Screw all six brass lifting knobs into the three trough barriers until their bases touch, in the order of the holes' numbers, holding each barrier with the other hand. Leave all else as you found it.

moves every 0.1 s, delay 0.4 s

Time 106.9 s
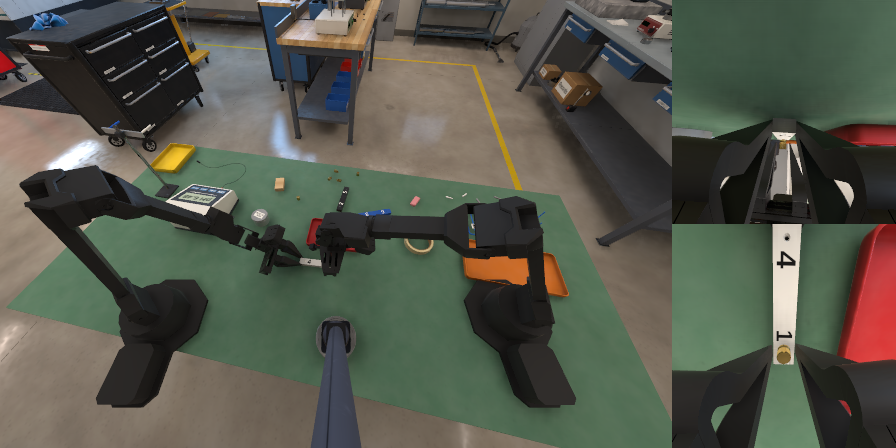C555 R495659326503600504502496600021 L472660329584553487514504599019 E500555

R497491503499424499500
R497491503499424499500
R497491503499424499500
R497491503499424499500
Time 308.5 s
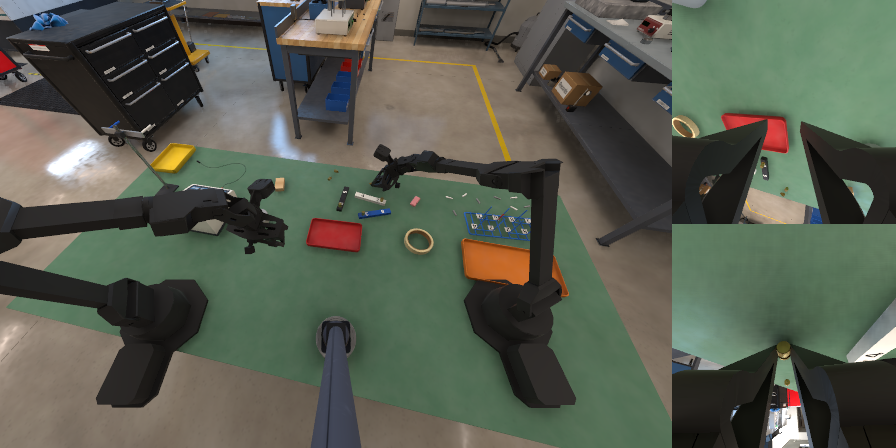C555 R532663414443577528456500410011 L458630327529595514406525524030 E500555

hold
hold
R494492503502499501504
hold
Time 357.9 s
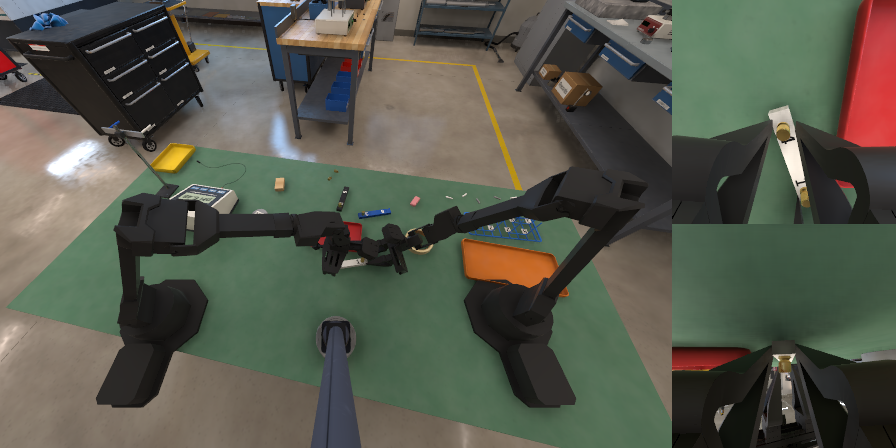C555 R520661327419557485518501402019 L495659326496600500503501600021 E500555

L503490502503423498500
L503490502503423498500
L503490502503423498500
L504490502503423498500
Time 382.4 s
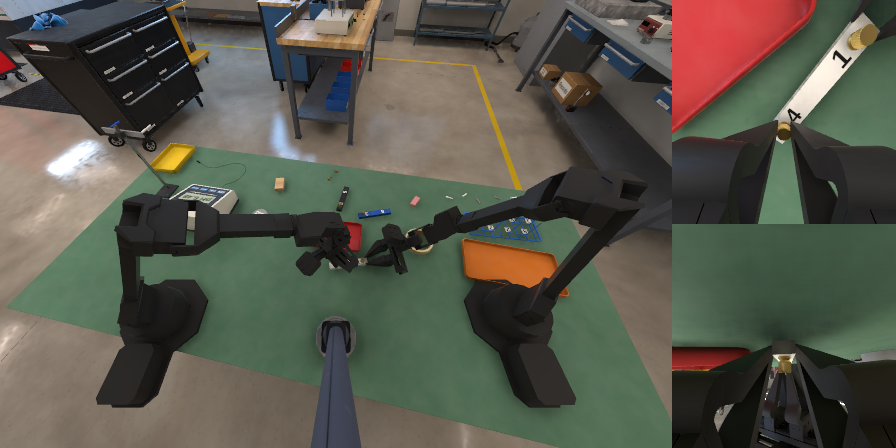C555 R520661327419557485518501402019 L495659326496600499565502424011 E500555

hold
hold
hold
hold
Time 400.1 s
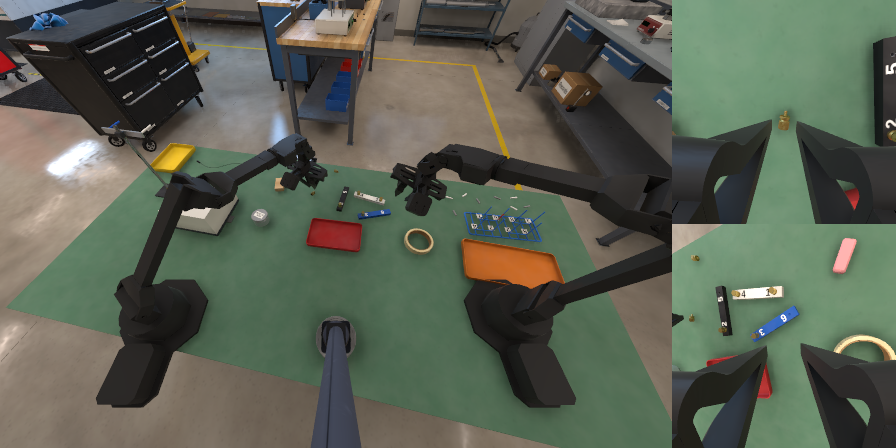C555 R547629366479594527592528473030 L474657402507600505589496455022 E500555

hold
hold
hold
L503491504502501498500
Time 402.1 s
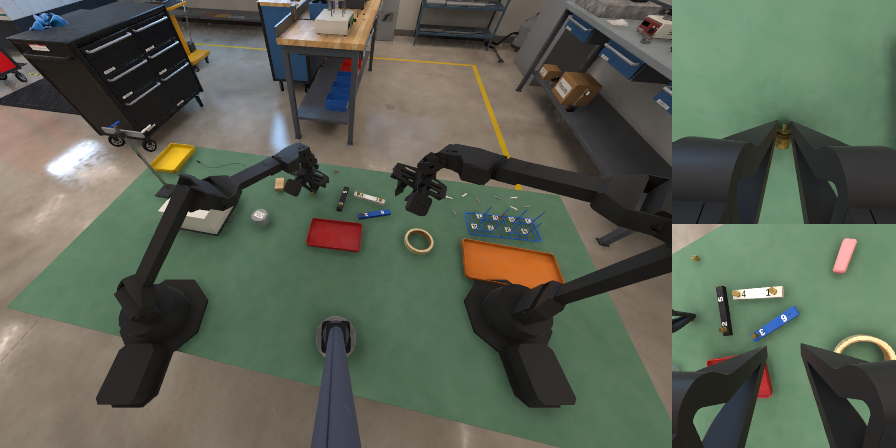C555 R547629366479594527592528473030 L475663403508600506589496455011 E500555

R468479501500499512500 L502486504502500498524
R461474499500498514500 L500473507504500498500
R458471497499497516497 L497458510505498497509
R457469496498497517500 L499444507504496495500
R458467496498498517500 L504432501503491493500
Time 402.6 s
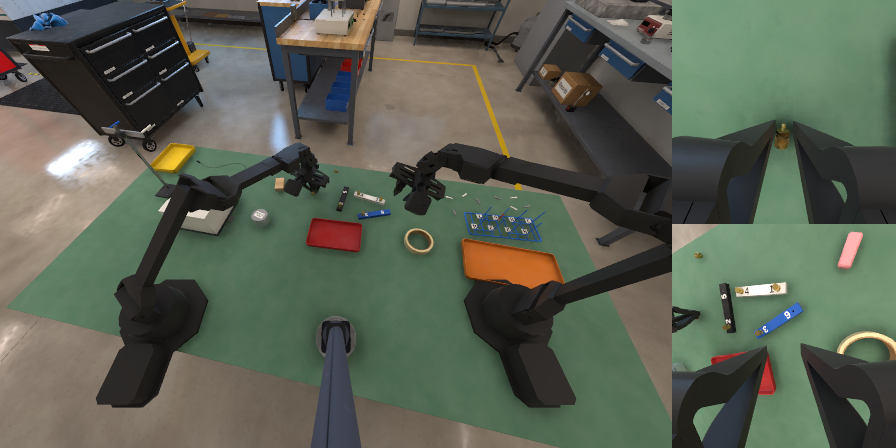C555 R545628366476594525591531472030 L475663403508599506589495454020 E500555

R458466495498498517500 L511428488498482489500
R458465495498498517500 L516430476493471487500
R459464494498498517500 L520430465487461484500
R461462493498498517500 L523429455482454483500
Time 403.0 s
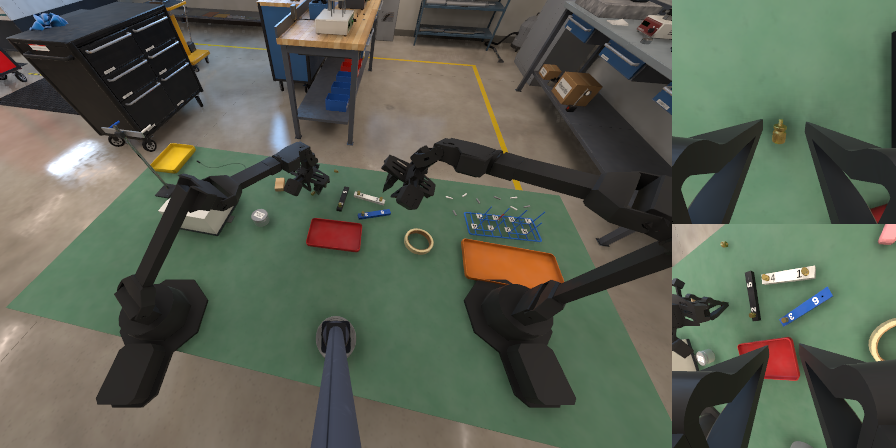C555 R534623365463590522586542473027 L475661402507600505589496455038 E500555

R462460492498497517500 L524428450477450484500
R462460491498497517500 L524427448474449485500
R463459491498497517500 L521426447471450487500
R464459490498497516500 L518425446469452489500
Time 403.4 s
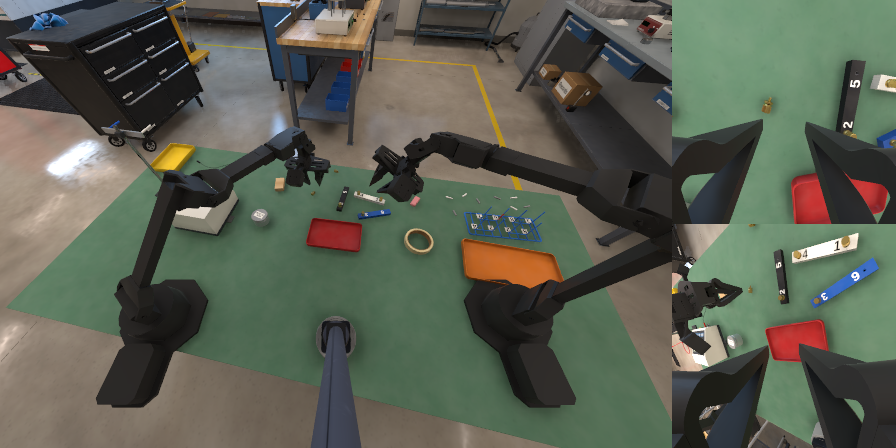C555 R522616363449584517579554471027 L477647397516599500597485484038 E500555

R465457489498497516500 L514425445467454491500
R467457488497497516500 L510426445466457493500
R469460489498497516500 L508428447466461495500
R471465491498497514500 L505432451467465496500
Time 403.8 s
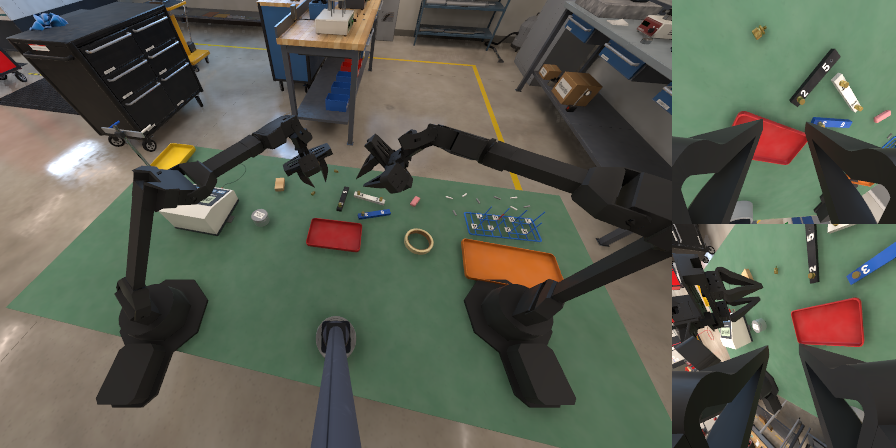C555 R512607360436576513570564470027 L484631382532594486586477546038 E500555

R472476494499498511500 L504441459472473497500
R473485496500498508500 L502453468480481497500
R477492497 L501466479489490497500
R482494498 L500475486
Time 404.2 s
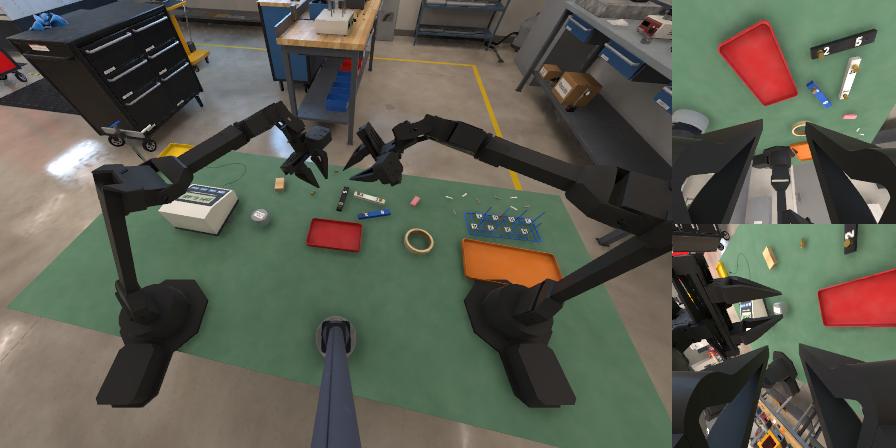C555 R502597357425566508561573469027 L487613366548583472548502588038 E500555

hold
R493489500
L500482494501500497500
hold
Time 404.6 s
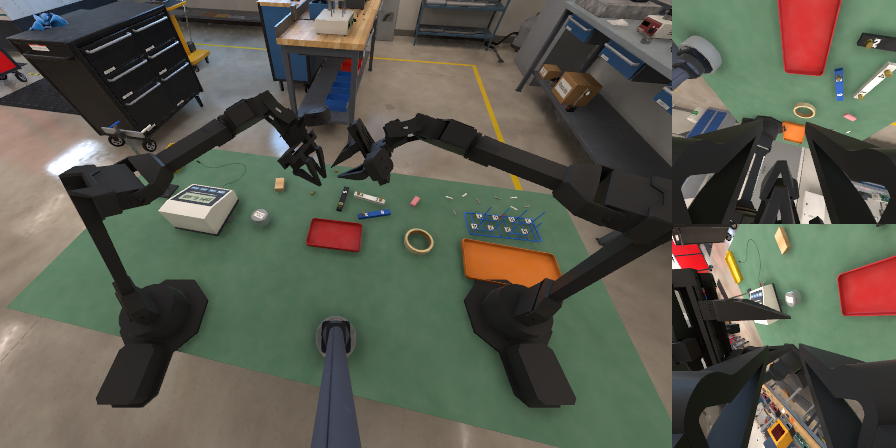C555 R495595356421561505556576468027 L488602357556575464523527593038 E500555

hold
R506491502503501501500 L500492505506503496500
R517497505504502497500 L499501516512508496500
R530508509505503492500 L498514528521516495500
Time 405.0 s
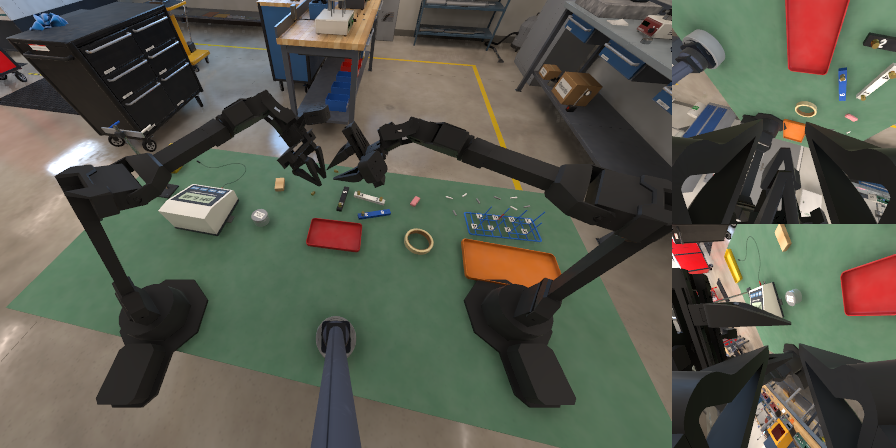C555 R493597356421561505556576468027 L488601356556574463522529593038 E500555

R542515513507504487500 L497525539528523496497
R552522516508505483500 L495532547533530496500
R557528517509505481500 L493536550536535497500
R562530516509505479500 L491539552536539499500
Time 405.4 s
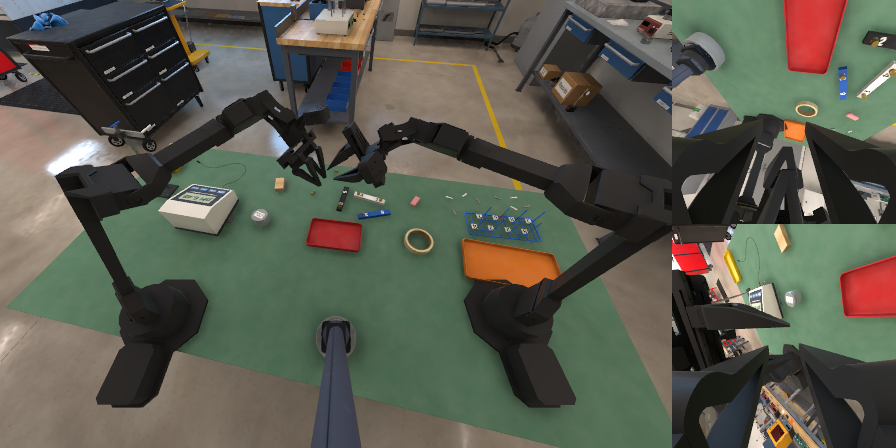C555 R494598356422562505558575468027 L488602357556575464526526593038 E500555

R565529515509504479500 L489540553536541500500
R567527514509504479500 L487539553534543502500
R567524512508504479500 L485538553533544504500
R566521510508504479500 L482537552531545506500
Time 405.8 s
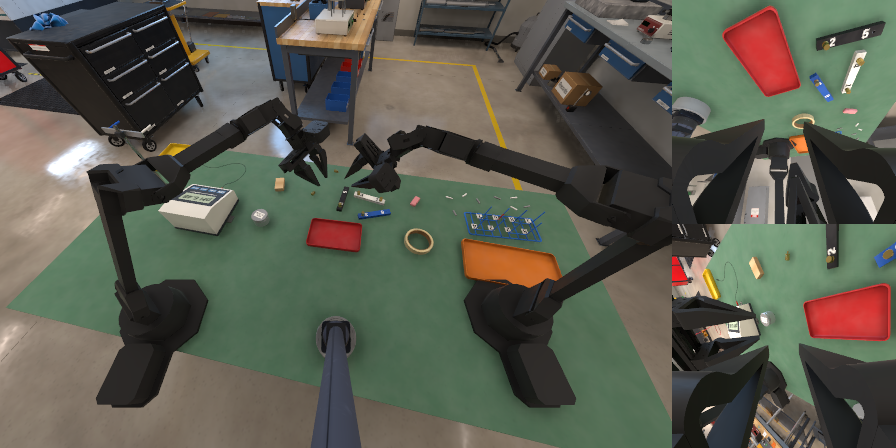C555 R507609360435575512570565470027 L487614369548583472556496583035 E500555

R562517508507503480500 L479537550529547507500
R552511506507502484500 L478535547526546508500
R540505505505502489500 L478532544523543509500
R524498503504501494500 L481524536518535508500
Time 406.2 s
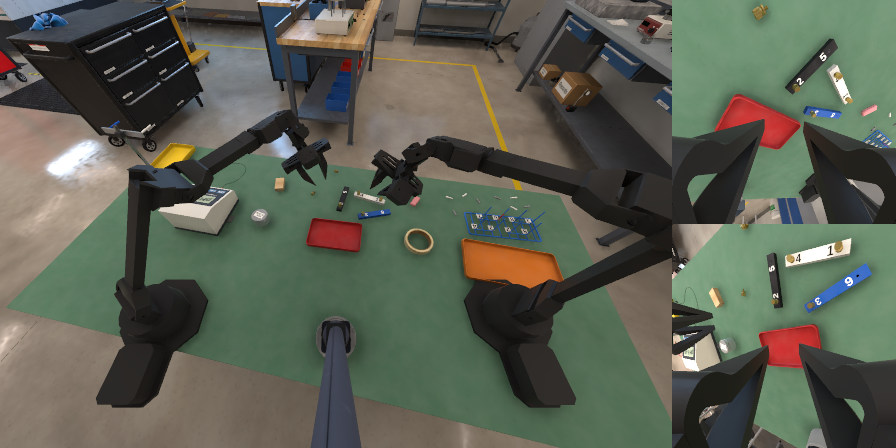C555 R527622365457588520583548472027 L483630384535592484588474540035 E500555

R513494502 L486515528513526506500
L492504519509515503500
hold
L500490508
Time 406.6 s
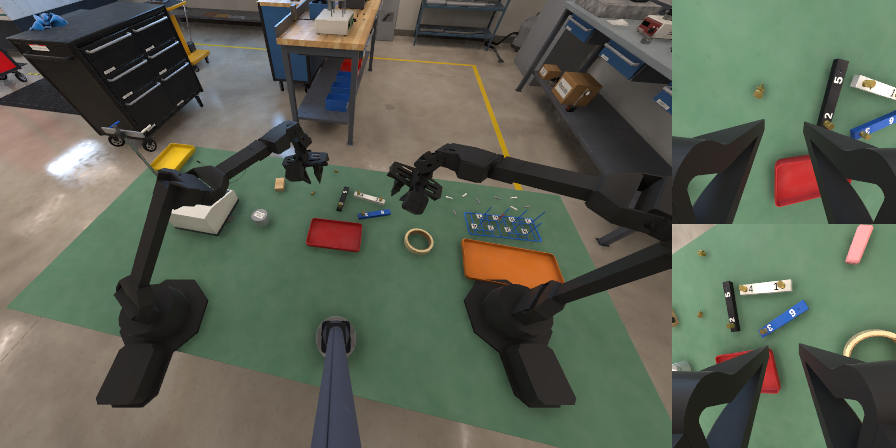C555 R544629366476594525591531472027 L477645397520598495596479482035 E500555

hold
L502489505503501498496
L504494501503502499500
L506501498503503501494
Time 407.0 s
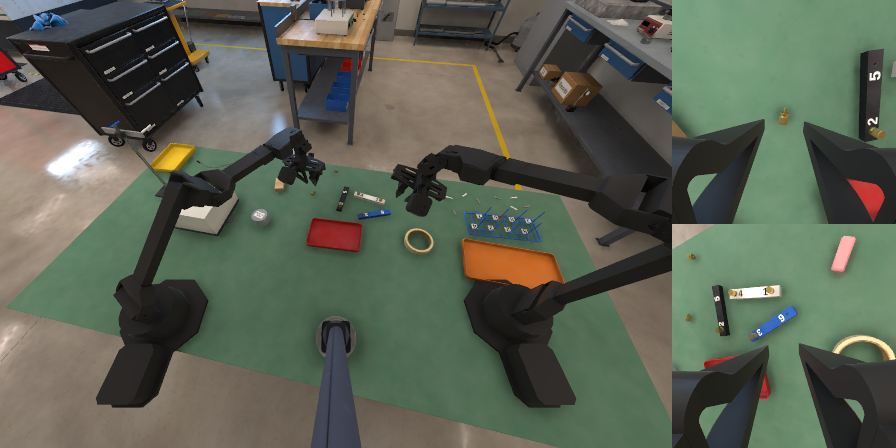C555 R547630366479594526592528473027 L473652403513599500590489459035 E500555

L507509496504503503500
L509516495505504504496
L509518496505504503500
L508516499
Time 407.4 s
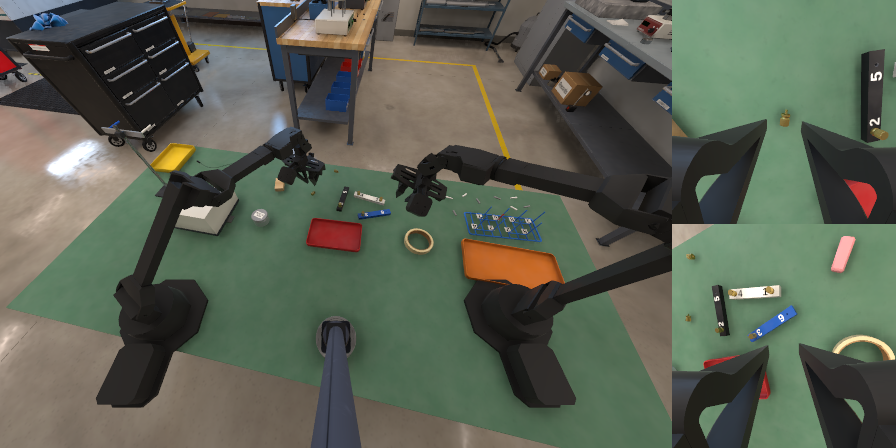C555 R547630366479594526592528473027 L473652403513599501590489458031 E500555

L505511501
L503505502
hold
L503496501
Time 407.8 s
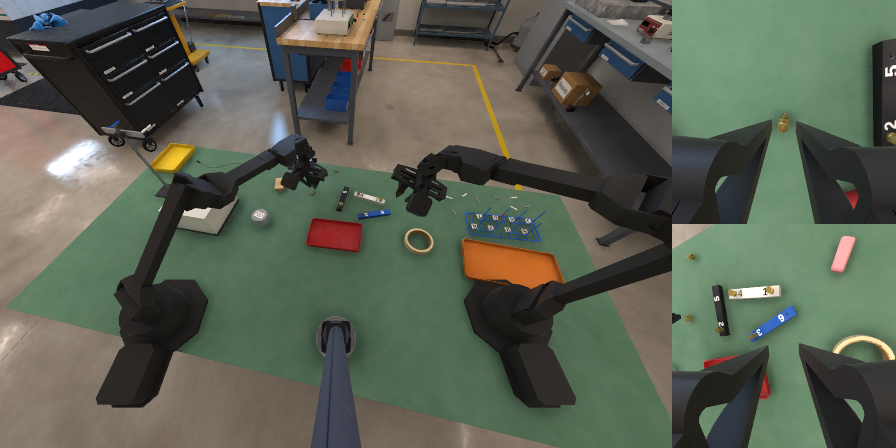C555 R547630366479594526592528473027 L474657402509600504589494455022 E500555

hold
hold
L501491506503500499500
L499490511503499498500
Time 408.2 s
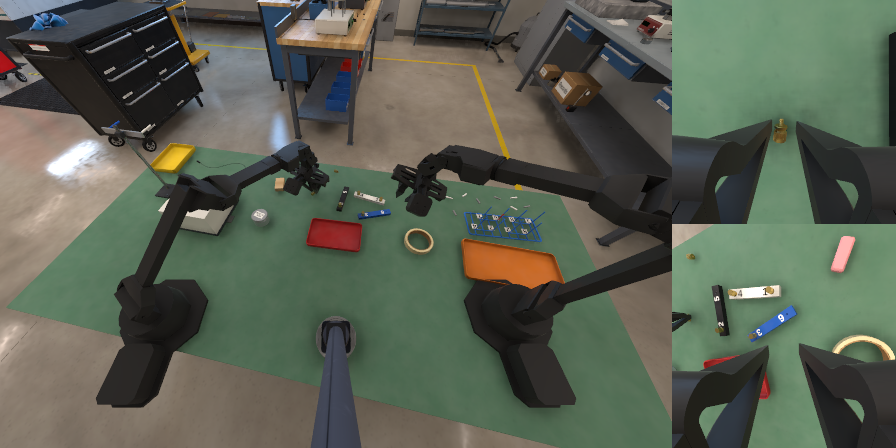C555 R547630366479594526592528473027 L475662402508600505589495454022 E500555

L499491511
L500492511
L500491509
hold
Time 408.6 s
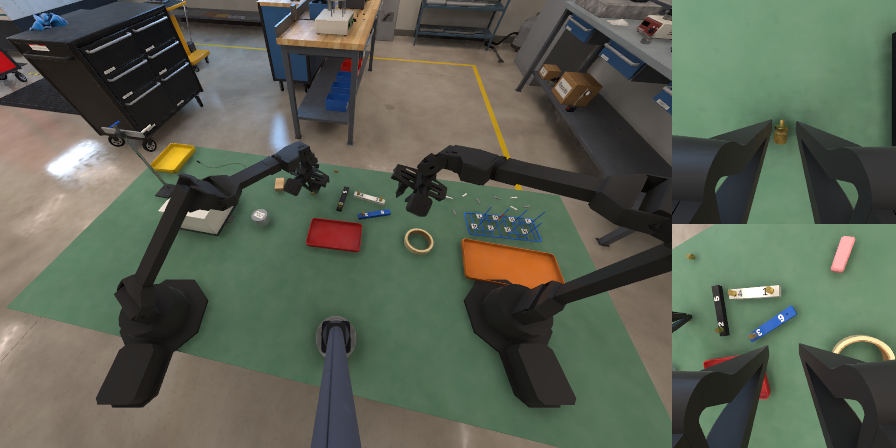C555 R547630366479594526592528473027 L475663403508600505589496454022 E500555

hold
L502489506503500498478
hold
hold
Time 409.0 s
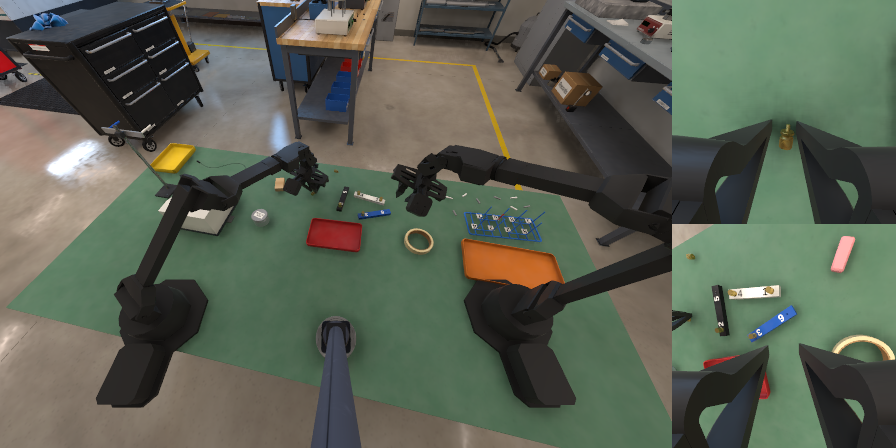C555 R547630366479594526592528473027 L474663404507600505589496455022 E500555

hold
hold
hold
hold
hold
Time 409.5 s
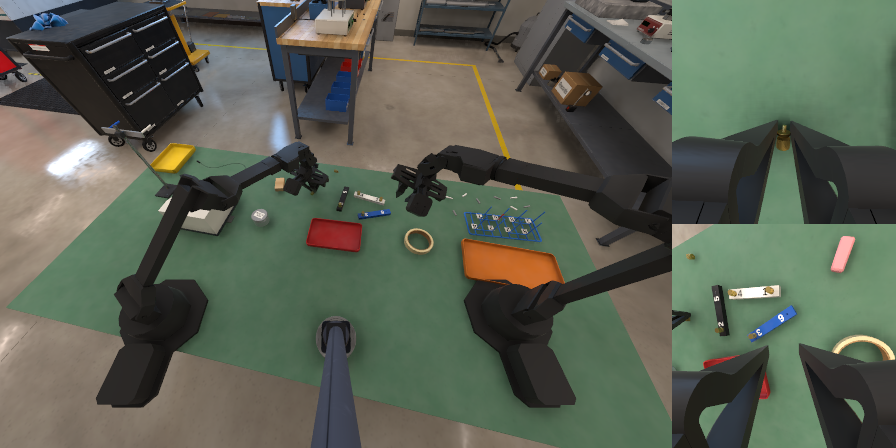C555 R547630366479594526592528473027 L474663404508600506589496455011 E500555

R491488502502500504500 L502473506504500497500
R481485502501499507500 L503457506505499496500
R468478501500499512500 L506442502504496494500
R458472499499498516500 L510429496502491492500
R452467497499497518500 L515424485498481489500
R450463496498497520500 L519426472492470486500
R449460495498498520500 L523426461486460484500
R449458494497498521500 L526426453481454483500
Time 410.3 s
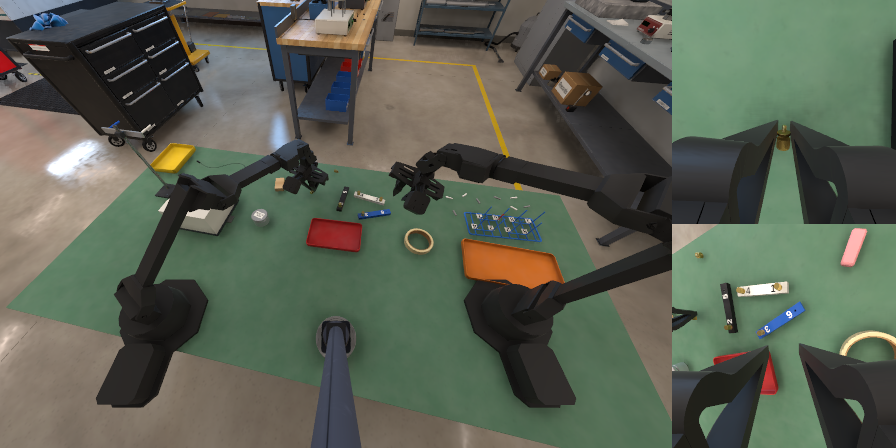C555 R543628366474593524590533472027 L474659403508600505590495457011 E500555

R449457492497497521500 L525426449477451484500
R450455490497497521500 L522426448475451485500
R452453489497497521500 L519426447472452487500
R454451488497497521500 L516427447470453489500
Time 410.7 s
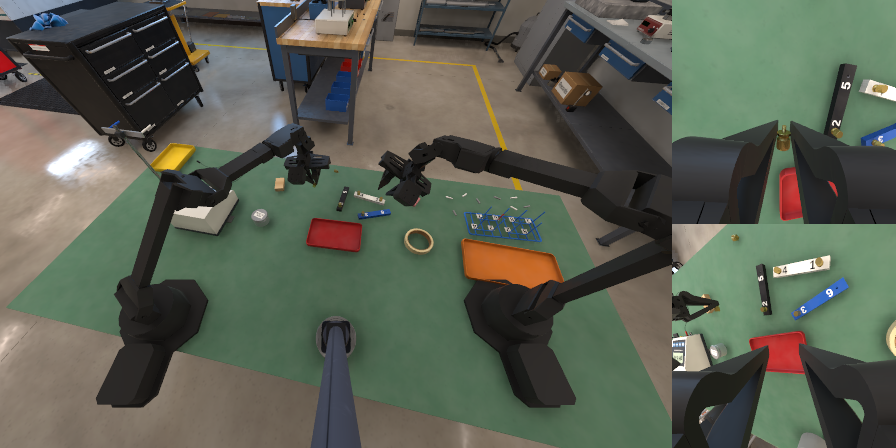C555 R529620365456588520583548472027 L478643395518598498598481494011 E500555

R456450488496496521500 L513427446467455491500
R458449488496496520500 L511427446466457493500
R460452489497496519500 L508429446465461495500
R462459489497496517500 L506433448467466497500
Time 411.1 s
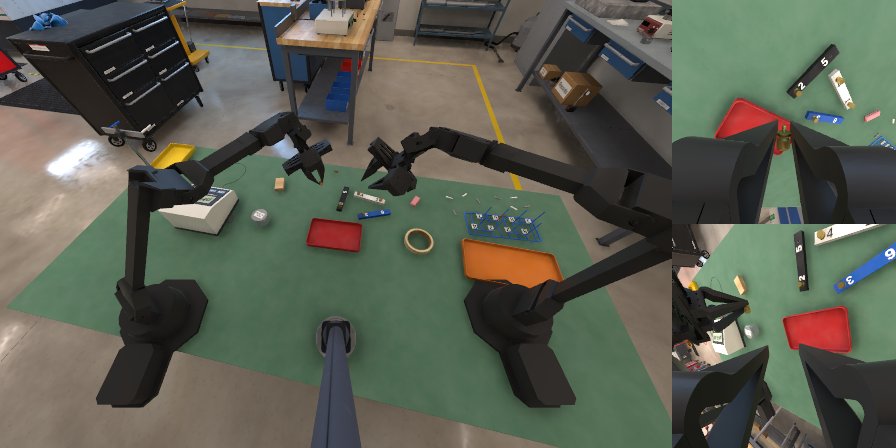C555 R515609361439578514573562471027 L485627380535592484581478554011 E500555

R465471491499497513500 L504443456473474497500
R469482494500498510500 L502454467480482497500
R475490497 L501466478489490497500
R481492498
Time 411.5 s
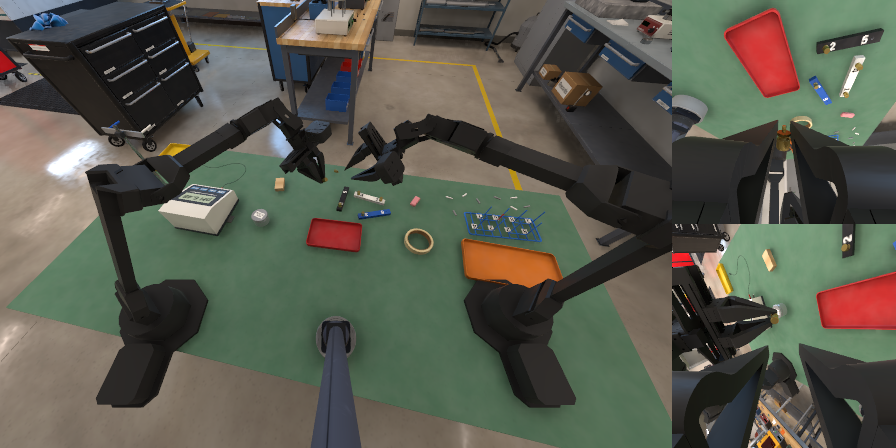C555 R503598358425566508561573469027 L488610365550581471543506590011 E500555

R487491499
hold
hold
R496487499501500503500
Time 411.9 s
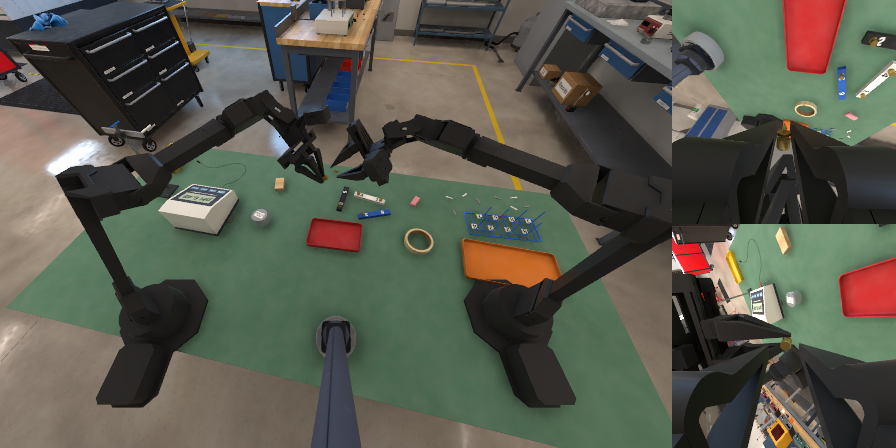C555 R495596356420560505556576468027 L489601356556574464523528593011 E500555

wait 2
R496488497
R495489496500499502500
R493491495
R492493494499499502500
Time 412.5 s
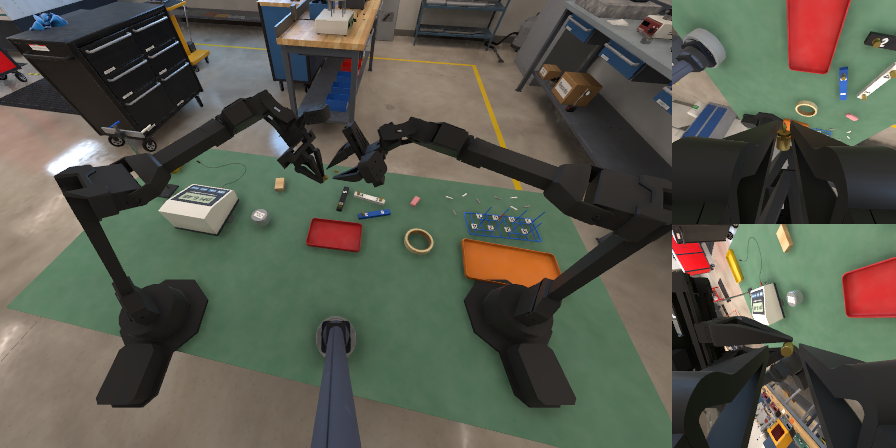C555 R493597357420560505556577469027 L489601356557574463522529593011 E500555

R491493496
R492491497
hold
R495487499
hold
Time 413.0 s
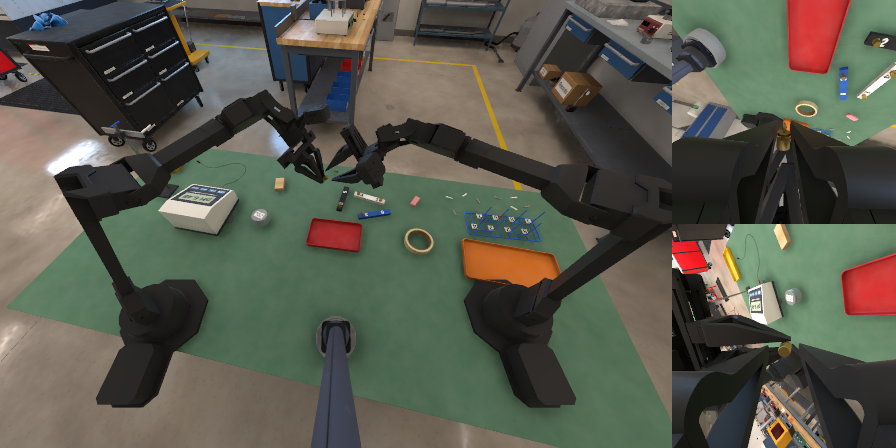C555 R492598356421561503557576468027 L489601356557574463522529593011 E500555

hold
R496486499501500504473
hold
hold
hold
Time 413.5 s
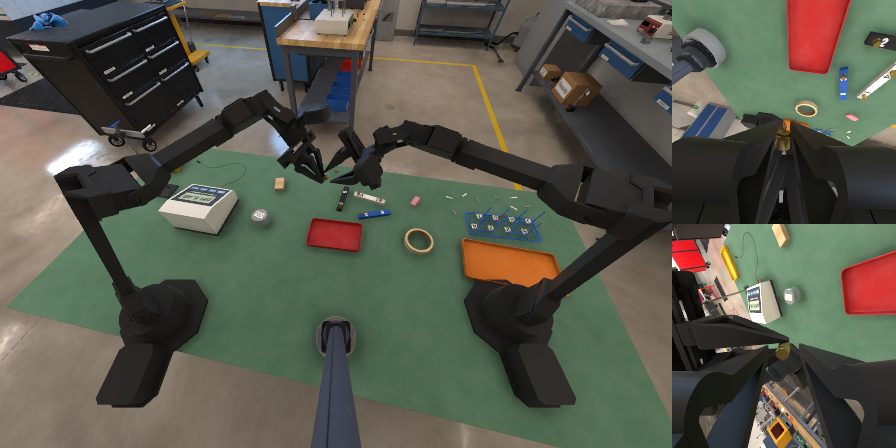C555 R491599355421561503557575468027 L489601356557574463522529593011 E500555

R497488499
hold
hold
hold
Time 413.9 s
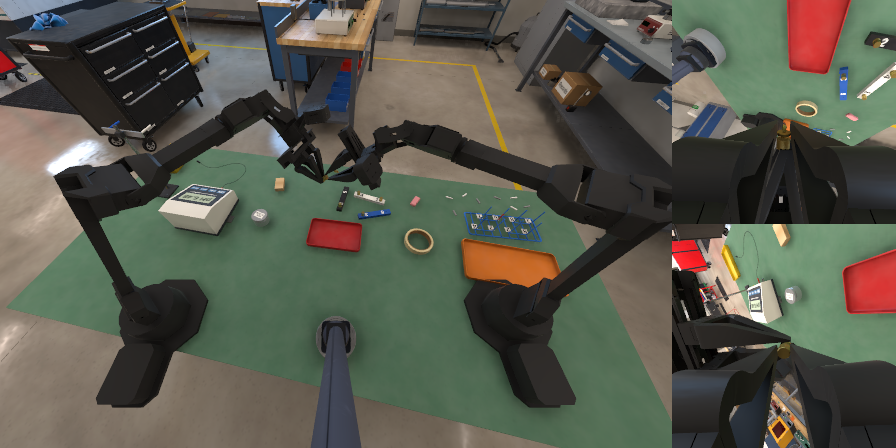C555 R491599355420560503556576467011 L489601356557574463522529593011 E500555

L499483494502500497515
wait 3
L500482495
hold
hold
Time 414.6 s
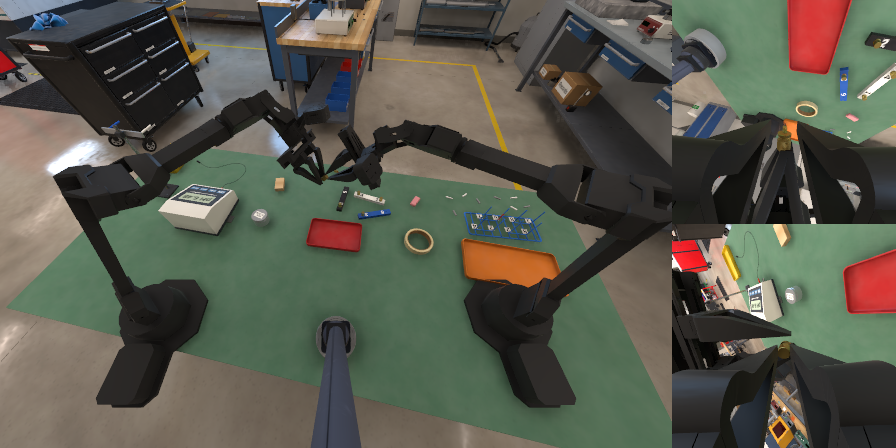C555 R491598355420560503556576467011 L488601356556574463522529593026 E500555

R505484499502500502500 L494481499
R513480499 L488479504503499497500
R523478500504500501500 L482479510502496499500
R532478503507500499500 L480484516502490504505
R537488507511498496500 L489504520499482513500
R538500509514496492500 L502526521498474520507
R539511511516494488500 L514543523498467525500
R540517513518493485500 L522556525499461527505
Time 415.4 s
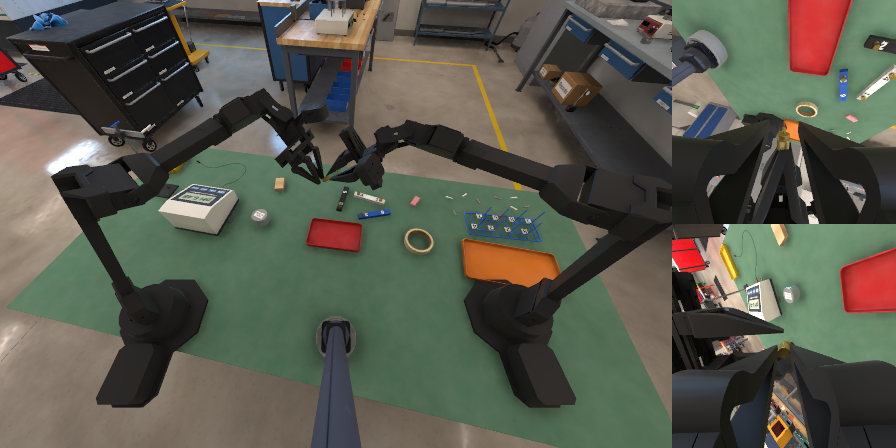C555 R493598355421561502557575467011 L487600356556574463522530593026 E500555

R542520513519492484500 L523557526503457526500
R544520513519491483500 L522555528507454524503
R545519511518490483500 L522552531512452521500
R545519511517490482500 L523549532516451517500
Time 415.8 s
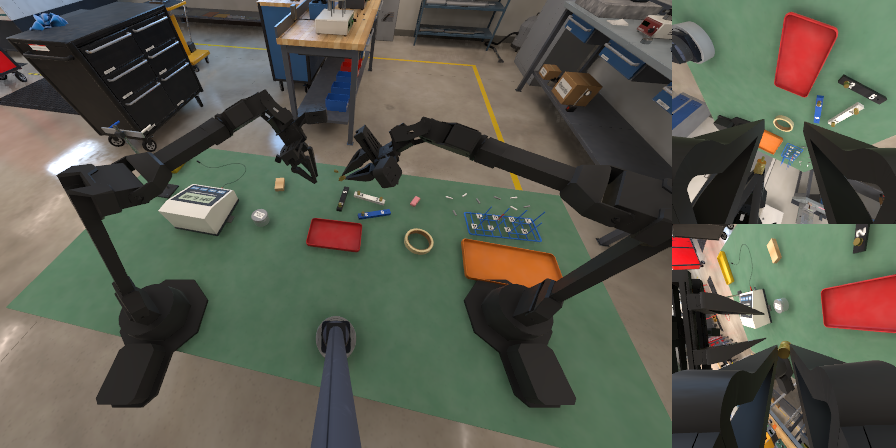C555 R503601357427568506565573478011 L484608364548584473489536593035 E500555

R546518510517489482500 L526545531519453511500
R546518510516488481500 L528538528522457506500
R548516510515487481500 L526527522520466502500
R550515510515487480500 L522514516517476499500
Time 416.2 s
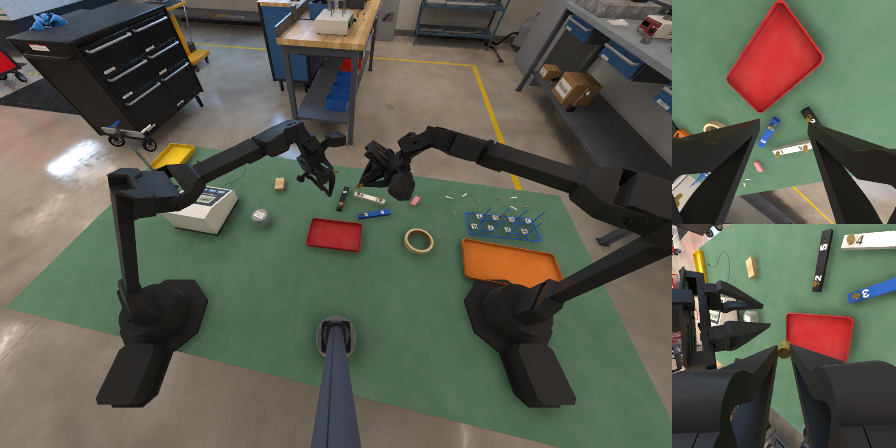C555 R516612361441580513580560498011 L490630372528596494435523573043 E500555

R550512509514487481500 L516502510512487498500
R546509508512488482500
R537506505509490486500
R528502504507492490500
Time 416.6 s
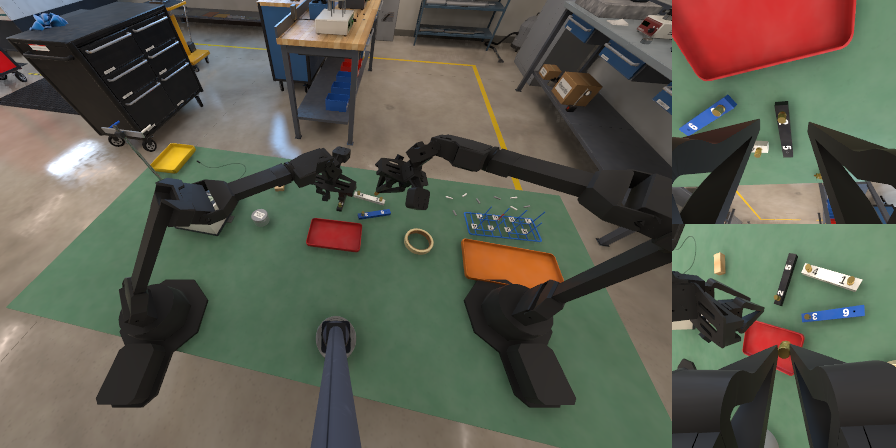C555 R530621364458589519590539518011 L497647380510597523406502533043 E500555

R517497503505495494500
hold
R504491502
hold
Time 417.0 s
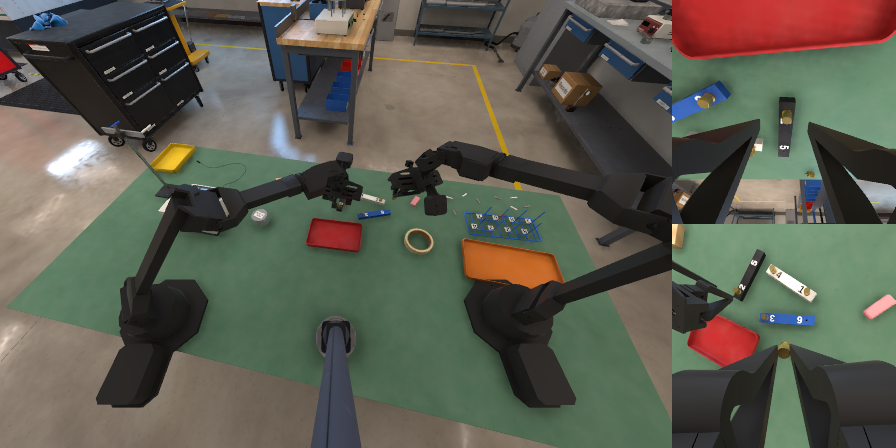C555 R544628366475594524592516534011 L499651382506595531402499522043 E500555

L505488503502500497497
L501494505502499497500
L498502508501498498493
L496512510
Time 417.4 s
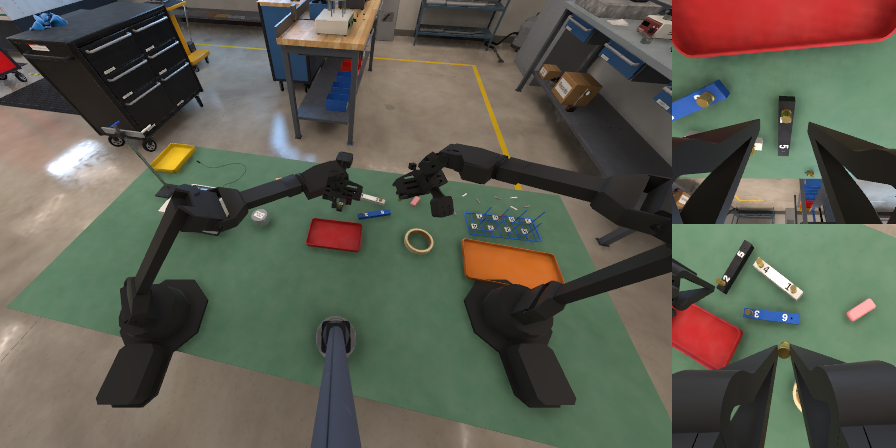C555 R548630366480595525592509539011 L499651382506595532402499522043 E500555

L495519512
L496521512
L498518510
L500511508
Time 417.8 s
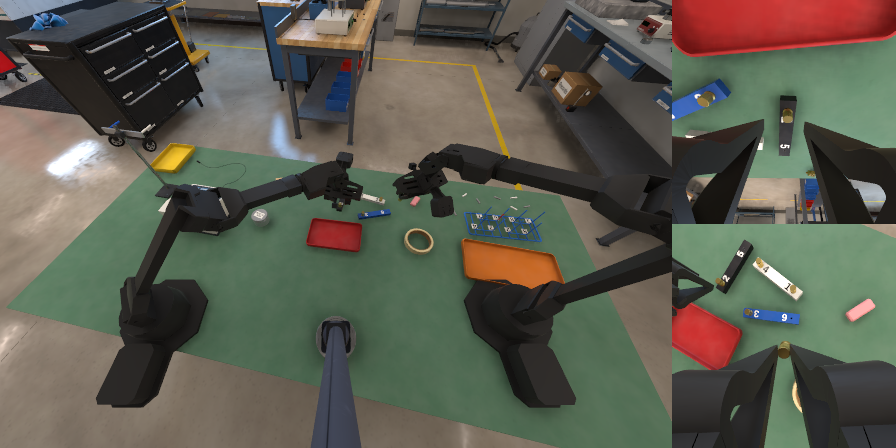C555 R548630366480595525592509539011 L500651382507594532402500522035 E500555

L501506506
hold
R501491501503500502500
hold
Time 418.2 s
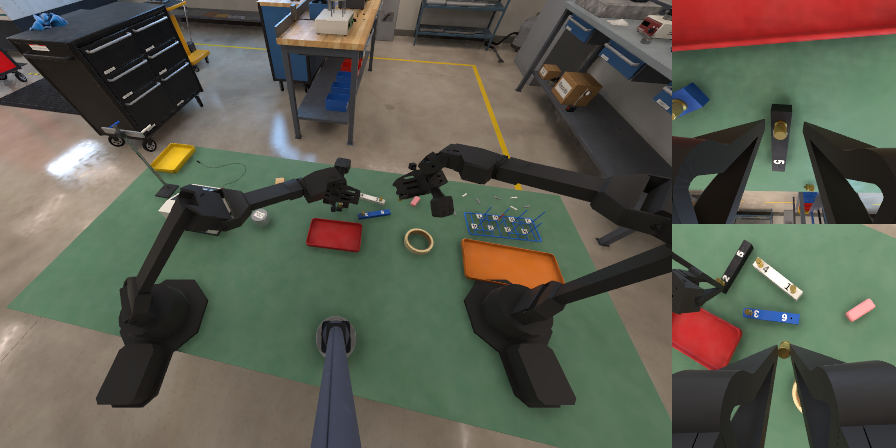C555 R548630366480595525592509539011 L498659384506595531402499521035 E500555

hold
L500493504501499499465
hold
R500489502
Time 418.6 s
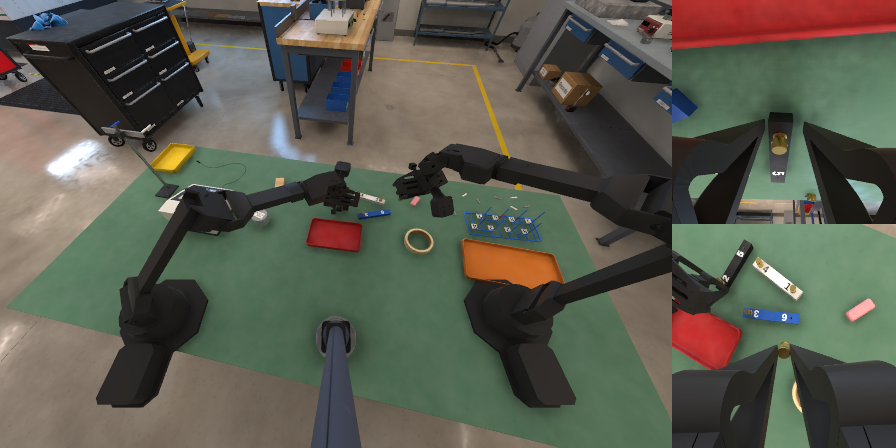C555 R548630366480595525592509539011 L499663385506595531402500521035 E500555

hold
hold
hold
hold
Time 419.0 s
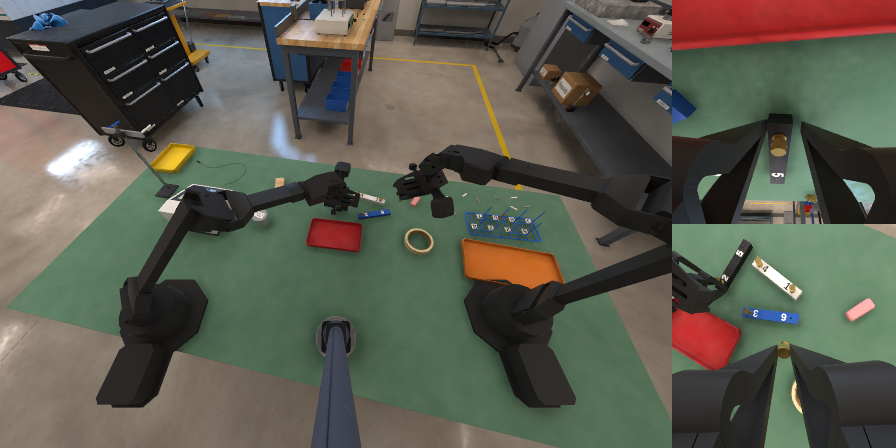C555 R548630366480594526592509539011 L498663385506595531402499521026 E500555

hold
L506473503503500496500
L510456500504501495500
L508445495503503495500
L506435488503507495500
L505429478502517495500
L502432467502527496500
